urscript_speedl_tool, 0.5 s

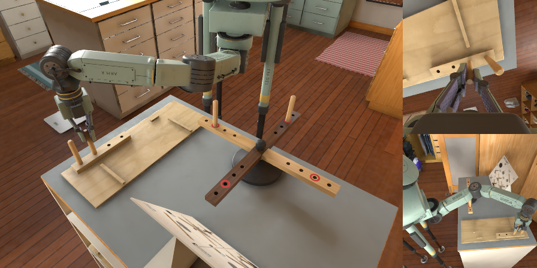R -370 570 634, 0 100 0, -85 0 -53, 13. Base. Camera 685, -2 67 74, 100 2 0

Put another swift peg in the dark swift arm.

speedl(in_tool([0.108, -0.075, -0.072, 0.00, 0.00, 0.00]), a=5)
rq_move(237)
set_base([0.000, 0.000, 0.000])
